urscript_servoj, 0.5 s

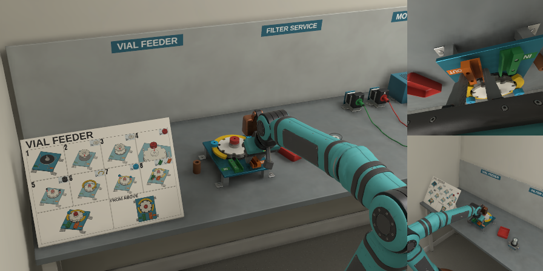R joints 32 -20 125 -1 44 2, 479 -263 75, 43 -29 -86, 55 84 0, 29. Camera -206 934 1012, 51 -68 -53, -79 -61 2
servoj([0.5538, -0.3555, 2.1839, -0.0229, 0.7687, 0.0377])
rq_move(188)

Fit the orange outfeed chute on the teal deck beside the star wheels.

servoj([0.5532, -0.3526, 2.1940, -0.0230, 0.7566, 0.0388])
rq_move(153)
